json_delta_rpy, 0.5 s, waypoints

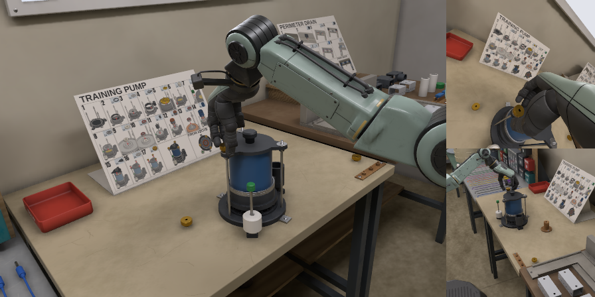R 527 116 202, 0 0 -100, 96 -27 0, 37, tips 19 28 149, 31 84 150, 8 84 149, -13 49 80. Base. Camera -97 508 516, 78 -48 -40, -54 -84 -6

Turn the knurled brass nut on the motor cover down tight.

{"arm": {"position": {"x": 0.0, "y": 0.2, "z": 0.3}, "rotation": {"roll": 0.3, "pitch": 0.1, "yaw": 34.1}, "grip": 0.14, "thumb": {"thumb_x": 1.2, "thumb_y": 16.6, "thumb_z": -3.0}, "index": {"index_x": -1.0, "index_y": -7.9, "index_z": -1.0}, "middle": {"middle_x": 0.0, "middle_y": -8.9, "middle_z": -2.0}, "ring": {"ring_x": 0.0, "ring_y": 0.0, "ring_z": -3.0}}, "base": {"forward": 0.1, "left": 0.0, "turn_left": 0.0}}
